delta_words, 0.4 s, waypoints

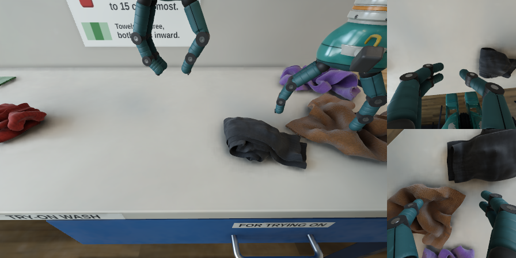R 240 171 251, -1 100 0, -87 -1 49, 111, tips 0 -64 146, 12 64 146, -12 63 147. L -36 88 281, -1 100 1, 99 1 -17, 30, tips 0 24 145, 12 -23 146, -12 -23 146. Base. Head 0 40. Camera 1048, 0 64 77, 100 0 0

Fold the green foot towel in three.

R down 11 near 1 ccw 1 tipright 1 close 1t500501500i500499501m500500500 L right 0 close 1t500499500i500500500m500501500 B500499500
